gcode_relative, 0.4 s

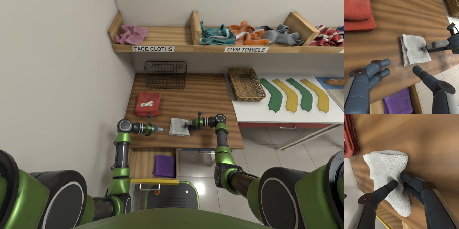R 537 -110 791, 13 60 -79, -4 -79 -61, 7, tips 0 -16 146, 12 6 148, -12 9 146. L 481 80 887, 43 -45 -78, -33 -88 33, 46, tips 0 32 145, 12 -31 147, -12 -31 146. Base. Head 0 57. Camera 103 0 1639, 54 0 -84, 0 -100 0

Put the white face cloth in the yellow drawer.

T1 G91 G1 X-0.1 Y1.0 Z3.3 A0.0 B0.0 C0.0 S0.0
T1 M100 (thumb) 0.0 12.6 -9.7
T1 M100 (index) 0.0 -10.6 -6.7
T1 M100 (middle) 0.0 -10.0 -5.8
T2 G91 G1 X1.1 Y2.0 Z4.4 A0.5 B-0.9 C0.0 S37.9
T2 M100 (thumb) 0.0 -4.7 0.0
T2 M100 (index) 0.0 4.6 0.1
T2 M100 (middle) 0.0 4.5 -0.2
